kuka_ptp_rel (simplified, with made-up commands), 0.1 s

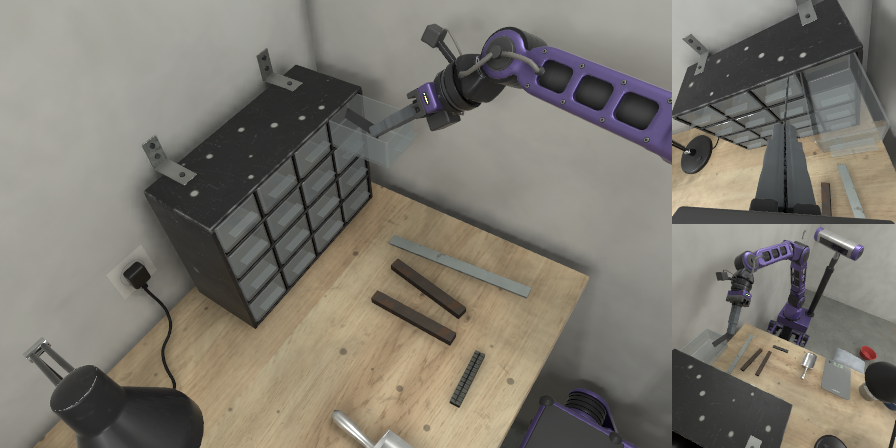R joints 21 17 4 78 -146 -45 -13, 668 -101 335, 75 20 -63, -14 -88 -45, 0. Torso joints 63. Camera 267 441 902, 46 -46 -76, -80 -59 -12

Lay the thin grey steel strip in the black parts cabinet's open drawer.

PTP_REL {A1 0.66, A2 2.11, A3 -0.40, A4 -4.04, A5 -1.30, A6 -4.09, A7 -2.05}
GRIP(0.0)
